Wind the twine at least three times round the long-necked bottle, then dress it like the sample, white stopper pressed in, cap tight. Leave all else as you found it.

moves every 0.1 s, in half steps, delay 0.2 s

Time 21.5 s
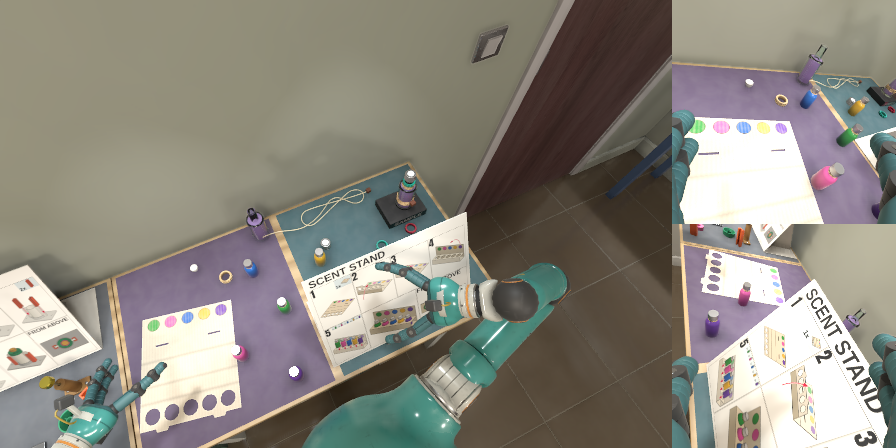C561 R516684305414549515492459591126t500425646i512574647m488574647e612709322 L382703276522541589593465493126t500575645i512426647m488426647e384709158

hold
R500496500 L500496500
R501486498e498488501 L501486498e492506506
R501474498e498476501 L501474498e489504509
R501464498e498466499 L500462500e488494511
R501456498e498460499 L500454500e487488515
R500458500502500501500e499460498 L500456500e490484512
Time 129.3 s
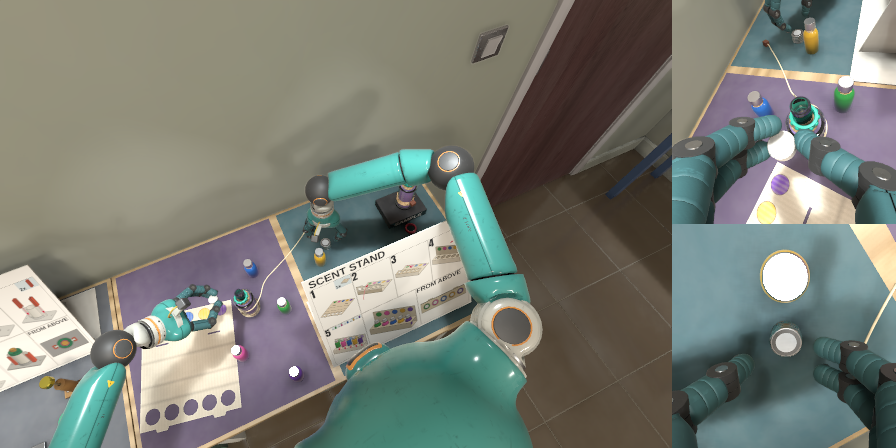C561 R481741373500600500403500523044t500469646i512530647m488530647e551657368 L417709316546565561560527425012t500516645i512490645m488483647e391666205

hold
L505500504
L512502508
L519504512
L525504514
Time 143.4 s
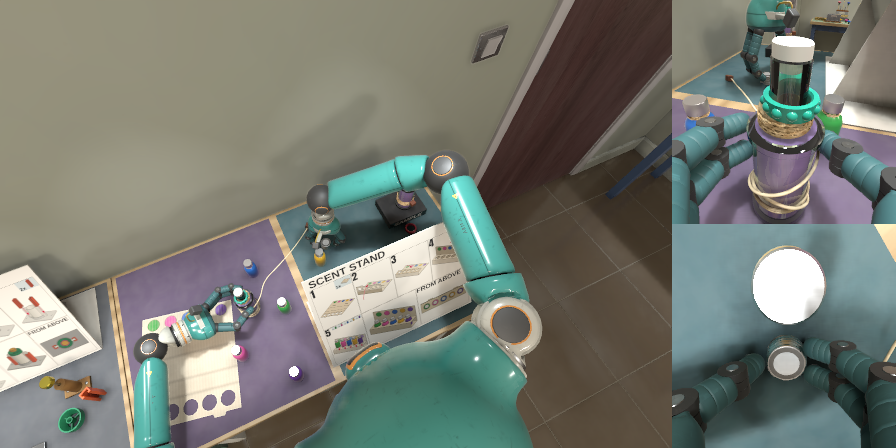C561 R481750373500600500403500523028t500477646i512522647m488522647e549661368 L427735323579524556558500418047t500532646i512467647m488469647e402724218

Rt500517493i500487495m500487495 Lt500470488i500524493m500523492
Rt500528486i500479491m500479491 Lt500468486i500525492m500526491
Rt500530484i500477490m500477490 Lt500468487i500526492m500527491
Ri500476490m500476490
R500494500
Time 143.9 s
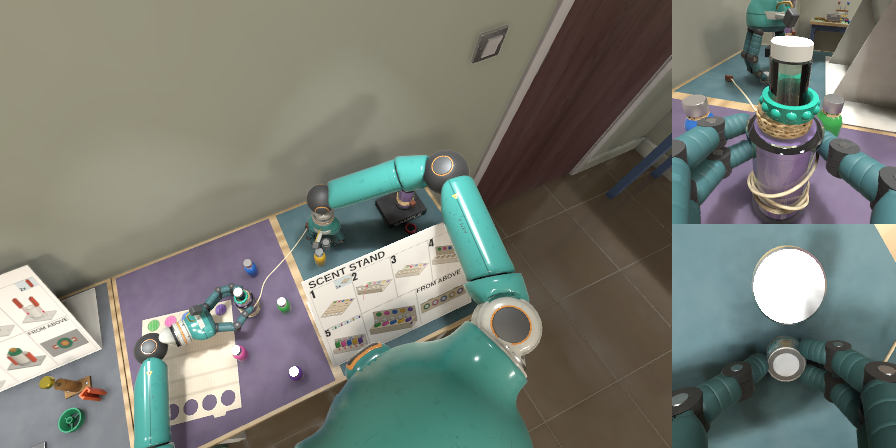C561 R481750373500600500403500523021t500481645i512519646m488519646e549661368 L427735323579524556558500418043t500530645i512469646m488471647e402724218

R500488500
R500480500t500528486
R500476500
R500474500
R500474500
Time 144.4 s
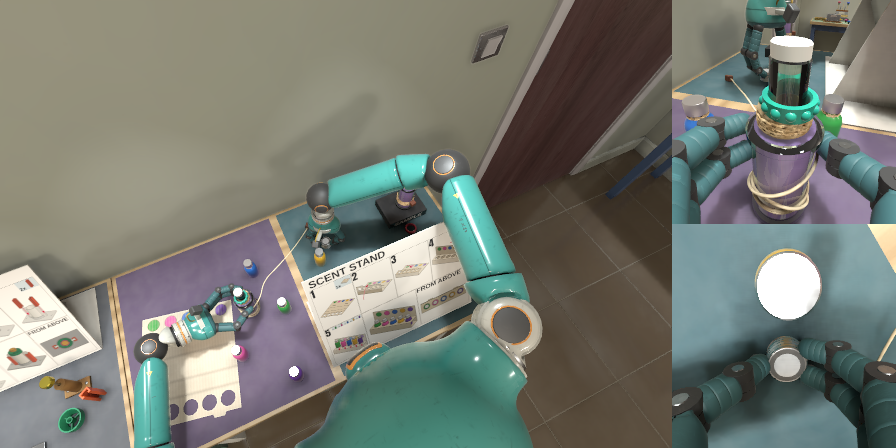C561 R481747373500600500403500523020t500482644i512519646m488519646e550660368 L427735323579524556558500418043t500529645i512469646m488471647e402724218

R500480500
R500486500
R500492500
hold
hold
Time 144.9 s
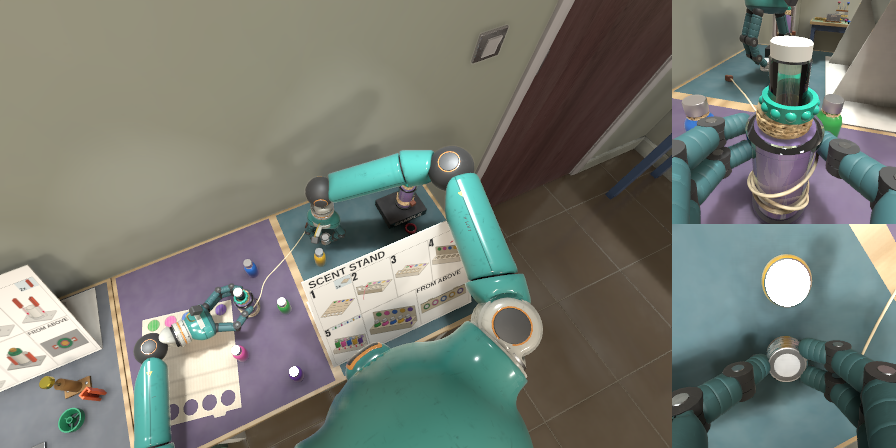C561 R481741373500600500403500523020t500482644i512519646m488519646e551657368 L427735323579524556558500418043t500529645i512469646m488471647e402724218

R487492502500486500500
R473482507500470500500
R458470508500452500500e465494490
R444460506500436500500e452496486
R437454496500424500500e445498482
